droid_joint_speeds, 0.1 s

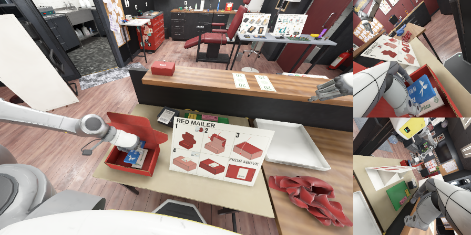R joints 74 91 -84 69 -27 82 51, 598 -485 357, 38 17 -91, -28 96 6, 22, tips 14 24 134, 16 78 135, 7 47 81, -11 43 72. L joints 77 92 -124 129 -56 13 98, 351 261 116, 9 -1 -100, -11 99 -1, 35, tips 12 -13 134, 17 -80 135, 7 -48 67, -11 -47 60. Torso joints 734. Base. Head 10 48. Camera 132 13 661, 66 12 -75, 17 -98 0

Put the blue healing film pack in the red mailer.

[0.00, 0.00, 0.00, 0.00, 0.00, 0.00, 0.00, 0.78, 0.000, 0.000, 0.000, 0.000, 0.000, 0.000, 0.000, 0.000, 0.000, 0.000, 0.000, 0.000, -0.25, -0.14, 0.08, -0.10, 0.08, -0.14, -0.17, 0.81, 0.000, 0.000, 0.000, 0.000, 0.000, 0.000, 0.000, 0.000, 0.000, 0.000, 0.000, 0.000, -0.001, 0.000, 0.000, 0.00, 0.00, 0.00]
